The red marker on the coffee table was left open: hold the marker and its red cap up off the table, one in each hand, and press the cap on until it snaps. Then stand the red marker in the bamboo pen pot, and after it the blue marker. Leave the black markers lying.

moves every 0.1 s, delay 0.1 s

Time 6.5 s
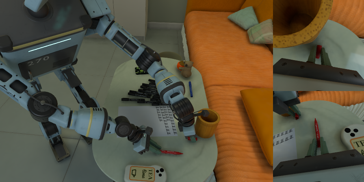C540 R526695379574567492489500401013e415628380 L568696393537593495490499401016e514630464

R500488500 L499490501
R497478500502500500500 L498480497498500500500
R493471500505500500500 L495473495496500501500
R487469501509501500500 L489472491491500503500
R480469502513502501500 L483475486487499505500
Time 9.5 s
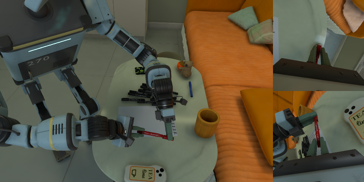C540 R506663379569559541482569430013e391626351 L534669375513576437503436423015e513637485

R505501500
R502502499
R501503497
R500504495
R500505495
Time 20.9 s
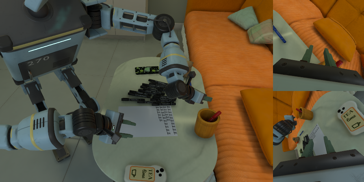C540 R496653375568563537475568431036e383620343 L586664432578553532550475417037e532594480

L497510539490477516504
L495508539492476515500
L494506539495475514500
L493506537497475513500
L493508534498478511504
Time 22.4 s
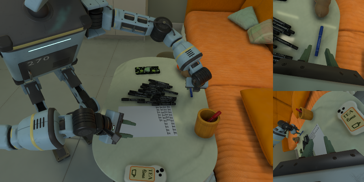C540 R496653375568563537475568430036e383620343 L581686475507582557599500488045e531603492

hold
L500504499500500500494
L500510498500500500486
L500516497
L501518498
L500517499
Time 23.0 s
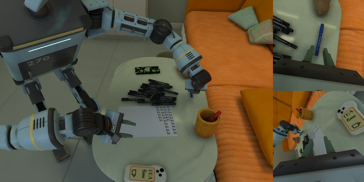C540 R496653375568563537475568430036e383620343 L582690474507582557599500488031e530605489

L500513499
L500508500
L500504500
hold
hold
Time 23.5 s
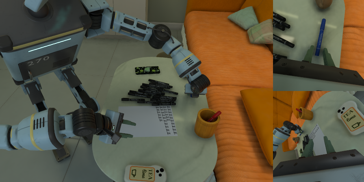C540 R496653375568563537475568430036e383620343 L582696474507582557599500488031e529609485

L500500500500500501469
hold
hold
hold
hold
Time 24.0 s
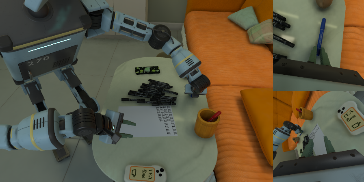C540 R496653375568563537475568430036e383620343 L582696474506582557599501488013e529610485

hold
L500495499500500499500
L501488498500499498500
L501479496498497496500e506483510
L501473493496495494500
L501470488495493491500
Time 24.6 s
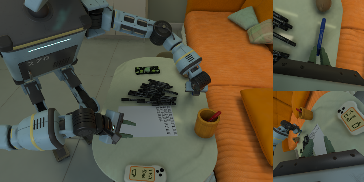C540 R496653375568563537475568430036e383620343 L582688472509583555600494492013e531603490

L502471484493491488500
L502473480491488485500
L503475477488485483500
L504476474486484482500
L504477473485483482500
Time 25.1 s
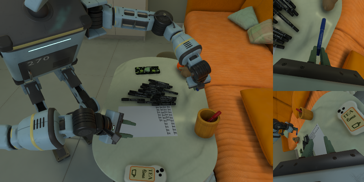C540 R496653375568563537475568431036e383620343 L583674462521588543594470516013e532596496

L503476471484482482500
L503475472483482482500
L504474472482482483500
L504474471482482484500
L503474472481482485500
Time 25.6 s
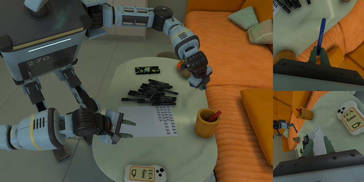C540 R496653375568563537475568430036e383620343 L585660446539589525568454557013e532592500

L503473472480483486500e501492500
L503472472479483487500
L502472471478483488500
L502473471478484489500
L502474472480486490500
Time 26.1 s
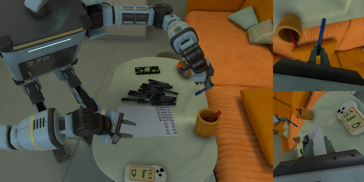C540 R496653375568563537475568430036e383620343 L586645431555583506534471589013e532589501

L502479472482488492500
L502485471484490493500
L501492472488493495500
L501496474491495497500
L501498481495497498500
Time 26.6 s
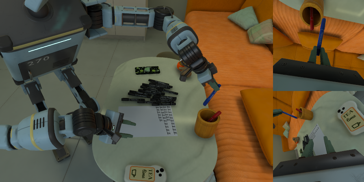C540 R496653375568563537475568430036e383620343 L587636415565575494514496599013e532589495

L500500488498498499500
L500501495
L500500499499500500500
hold
hold
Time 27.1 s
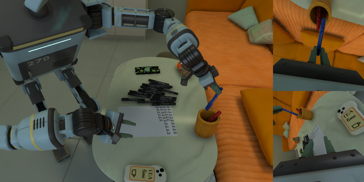C540 R496653375568563537475568430036e383620343 L587636411567574492511500599013e533590490

L500506501501500499500
L500513502
L500523502500500498500
L500532502e499509500
L500537501e499509496
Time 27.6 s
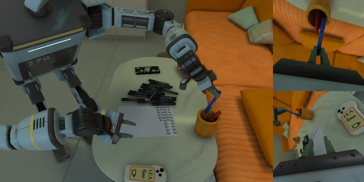C540 R496653375568563537475568430036e383620343 L587644412568573493511499599013e532593490

L500537501
L500533501
L499528500
L500520500
L500513500
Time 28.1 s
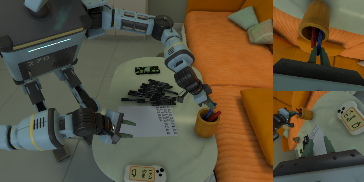C540 R496653375568563537475568430036e383620343 L587661412568573493511499599013e531599488

L500506500
hold
hold
hold
L500501500500500500516
hold
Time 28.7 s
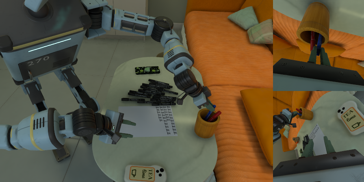C540 R496653375568563537475568430036e383620343 L587664412568573493511499599013e531600487

L500501500
hold
L500499500
L498495500
L496489500
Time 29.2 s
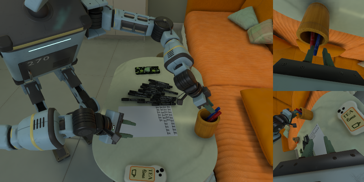C540 R496653375568563537475568430036e383620343 L587664412568573493511499599029e531600488

L493480501
L490471501500500500503
L489465501
L487463501500500500511
L486461502e502483508
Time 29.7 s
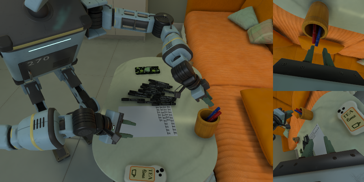C540 R496653375568563537475568430036e383620343 L583652412568572492512500599029e532596491

L485458501500500500520e502480506
L484456502e501483506
L484455502501500500508
L486459501
L488467501500500501500
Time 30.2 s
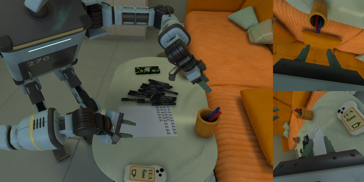C540 R496653375568563537475568430036e383620343 L574628413569572492512499599059e533587495

L492480501
L497490500
hold
L500500500
hold
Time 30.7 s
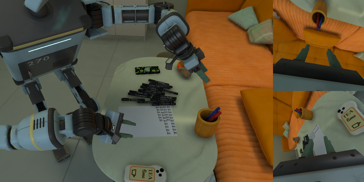C540 R496653375568563537475568431036e383620343 L571618414568573492512499599059e533584495

hold
hold
hold
hold
hold
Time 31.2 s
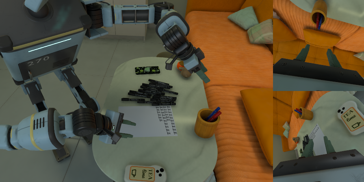C540 R496653375568563537475568430036e383620343 L571618414568573492512499599059e533584495

hold
hold
hold
hold
hold
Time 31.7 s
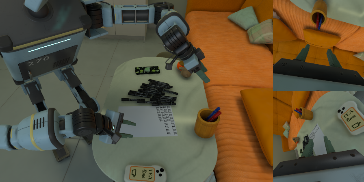C540 R496653375568563537475568430036e383620343 L571618414568573492512499599059e533584495

done
